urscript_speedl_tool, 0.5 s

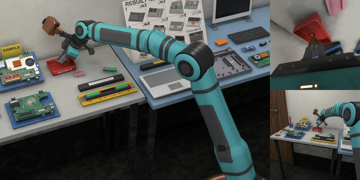R -296 1292 1666, -57 82 12, 9 20 -97, 17. Camera 1351, 2 66 75, 100 -4 0

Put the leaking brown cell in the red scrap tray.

speedl(in_tool([0.025, 0.008, 0.037, 0.01, 0.00, 0.02]), a=5)
rq_move(182)
